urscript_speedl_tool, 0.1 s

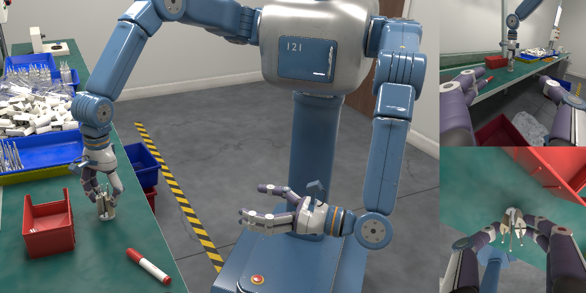R -286 612 886, -1 100 -1, -86 0 52, 35, tips 0 -28 146, 12 25 147, -12 25 146. L 74 526 743, -92 0 39, 39 0 92, 91, tips 0 55 146, 12 -53 147, -12 -54 147. Camera 668, 0 47 88, 100 0 0

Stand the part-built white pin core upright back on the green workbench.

speedl(in_tool([0.000, 0.000, 0.000, 0.00, 0.00, 0.00]), a=5) # right
rq_move(213) # right
set_thumb([0.000, -0.011, 0.005]) # right
set_index([0.000, 0.000, 0.000]) # right
set_middle([0.000, 0.000, 0.000]) # right
speedl(in_tool([0.000, 0.000, 0.000, 0.00, 0.00, 0.00]), a=5) # left
rq_move(70) # left
set_thumb([0.000, 0.000, 0.000]) # left
set_index([0.000, 0.000, 0.000]) # left
set_middle([0.000, 0.000, 0.000]) # left
